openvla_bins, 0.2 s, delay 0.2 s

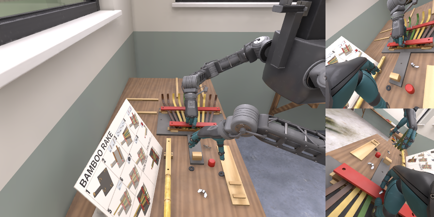R 154 88 1018, 0 84 54, -5 54 -84, 16, tips 17 25 107, 18 67 108, 6 45 62, -10 43 56. L 172 156 741, 0 84 54, 74 36 -56, 96, tips 15 12 123, 21 -106 124, 4 -106 125, -13 -107 122. Base. Camera 650, 0 -84 -54

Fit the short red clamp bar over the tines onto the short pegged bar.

128 128 128 128 128 128 3 128 128 128 128 128 128 128 128 128 128 128 128 128 128 128 128 128 128 255 128 128 128 128 128 128 128 128 128 128 128 128 128 128 128
